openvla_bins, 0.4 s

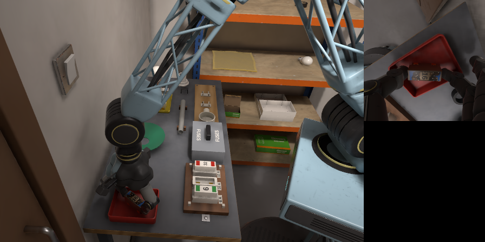R -131 219 730, -4 78 62, -79 -41 46, 59, tips 0 -41 175, 30 95 176, 0 41 178, -30 101 174. Camera 676, 3 -78 -62

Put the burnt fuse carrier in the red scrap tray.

128 130 130 128 128 128 100 128 100 137 128 128 128 128 171 145 128 128 128
